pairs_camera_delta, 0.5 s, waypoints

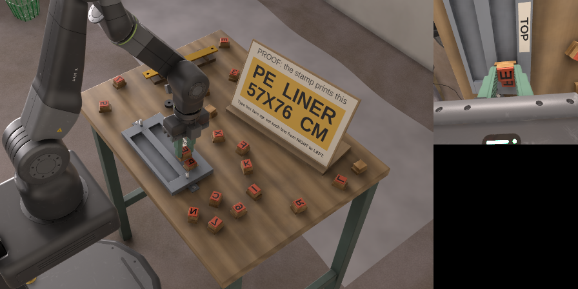R -85 14 1398, -9 71 70, 80 -36 48, 26. Base. Camera 1114, 0 -66 -75

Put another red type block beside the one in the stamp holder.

position x=+3 y=+15 z=+11 rotation rx=+1.7 ry=+1.7 rz=-1.5 grip=-13 | base forward=+0 left=+0 turn_left=+0.0
